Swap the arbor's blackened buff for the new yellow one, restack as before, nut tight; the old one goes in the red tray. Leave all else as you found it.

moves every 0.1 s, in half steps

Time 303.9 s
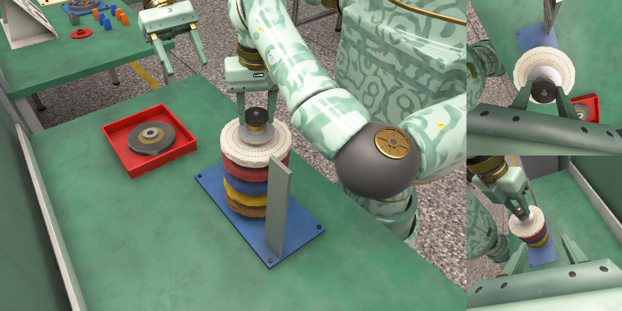C544 R474583404536567435413500451066e494565497 L507600380500600500400500494045e539569319

hold
hold
hold
L501496498
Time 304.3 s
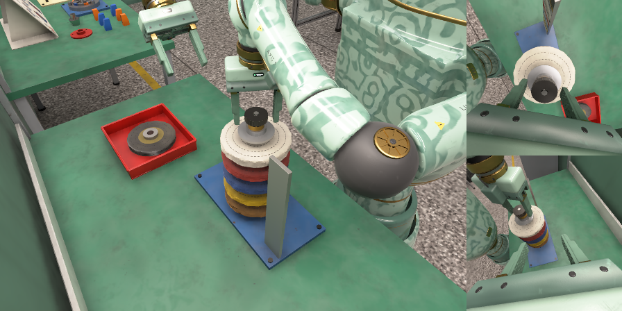C544 R474583404536567435413500451066e494565497 L507600380500600500400500495066e539569319

L501482498
L502466497
L510452490500494500500
L521446476500488500500
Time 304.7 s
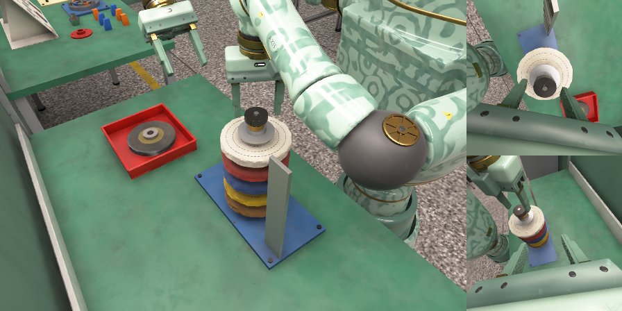C544 R474583404536567435413500451066e494565497 L508593379500600500400500494066e539562318

L539458454500478500500
L554472438500470500500
L561480431500466500500
L561482431498464499500
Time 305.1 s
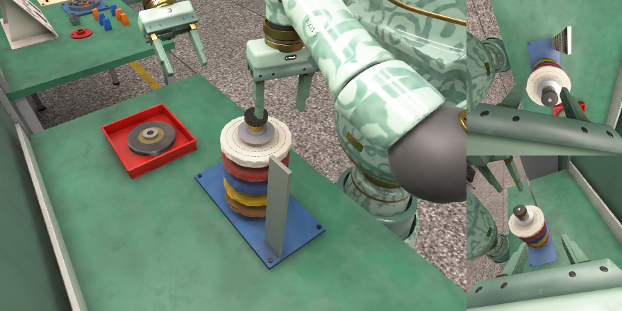C544 R474583404536567435413500451066e494565497 L518586367499600500404499473066e549553304

L561484431498464499500
L559484434500468497500
L545486449500476497500
L529492467498482499500
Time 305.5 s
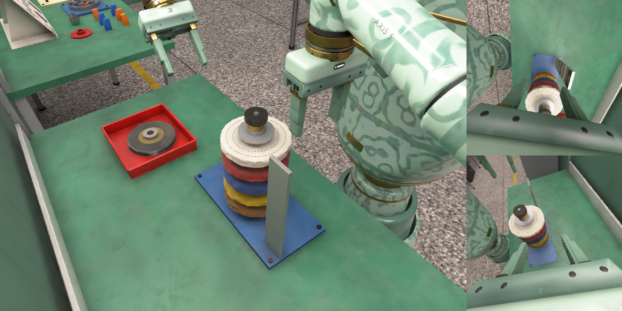C544 R474583404536567435413500451066e494565497 L530583353499600500412499452066e562548292

L515496484
hold
hold
hold
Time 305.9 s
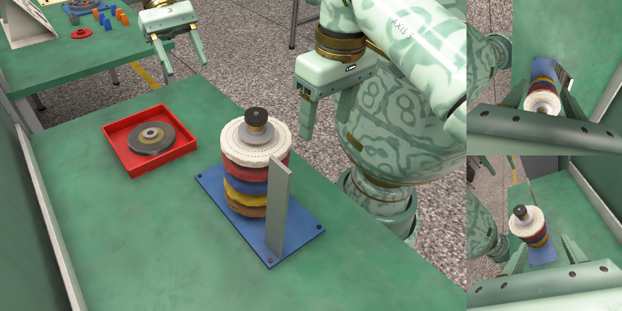C544 R474583404536567435413500451066e494565497 L532582351499600499414499448066e565547290

hold
hold
hold
hold
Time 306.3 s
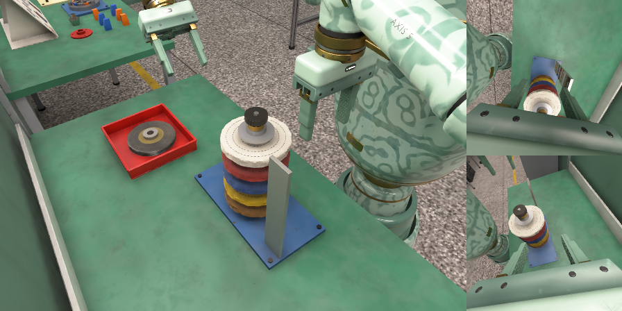C544 R474583404536567435413500451066e494565497 L532582351500600499414499449066e565547290

hold
hold
hold
hold
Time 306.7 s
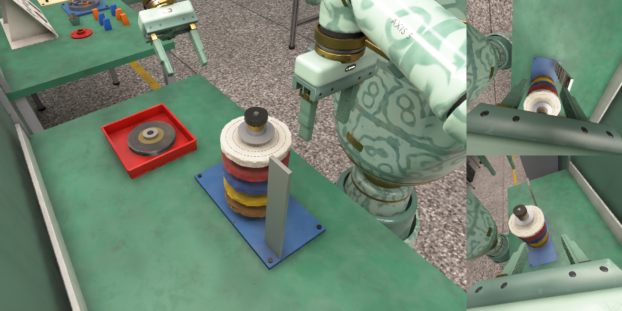C544 R474583404536567435413500451066e494565497 L532582351500600499414499449066e565547290

done
